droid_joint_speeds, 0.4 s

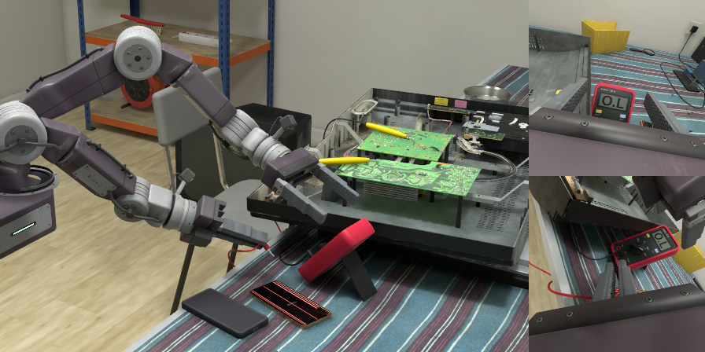R joints -55 68 68 32 -26 102, 512 363 80, 69 60 -40, 62 -23 75, 9. L joints 37 50 88 111 45 42, 649 418 166, 92 -13 -36, -14 -99 0, 98. Torso joints 561. Camera 1307 -957 866, -47 79 -39, 86 52 1

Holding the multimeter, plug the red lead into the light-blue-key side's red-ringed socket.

[0.00, 0.00, 0.00, 0.00, 0.00, 0.00, 1.00, -0.07, 0.14, -0.21, 0.00, -0.07, 0.07, 0.11, 0.000]
